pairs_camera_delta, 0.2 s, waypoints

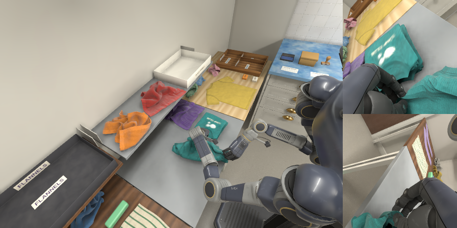R 328 235 963, -35 45 82, -51 64 -57, 0, tips 15 47 121, 22 59 125, 4 59 124, -13 55 122, -27 56 109. L 212 179 1114, 3 68 73, -50 64 -57, 0, tips 16 -45 122, 21 -59 125, 4 -56 124, -13 -54 122, -28 -56 109. Base. Camera 978, -8 -70 -71

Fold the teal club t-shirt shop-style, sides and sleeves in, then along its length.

R: position x=+0 y=+0 z=+0 grip=+1 thumb thumb_x=+1 thumb_y=+9 thumb_z=-4 index index_x=-2 index_y=-10 index_z=-3 middle middle_x=+0 middle_y=-2 middle_z=-1 ring ring_x=+0 ring_y=+1 ring_z=+0 little little_x=+0 little_y=+0 little_z=+0 | L: position x=-8 y=-13 z=-16 rotation rx=+0.0 ry=+0.0 rz=-0.1 grip=+1 thumb thumb_x=+1 thumb_y=-8 thumb_z=-3 index index_x=-1 index_y=+9 index_z=-3 middle middle_x=+0 middle_y=+1 middle_z=-1 ring ring_x=+0 ring_y=+0 ring_z=+0 little little_x=+0 little_y=+0 little_z=+0 | base forward=+0 left=+0 turn_left=+0.0
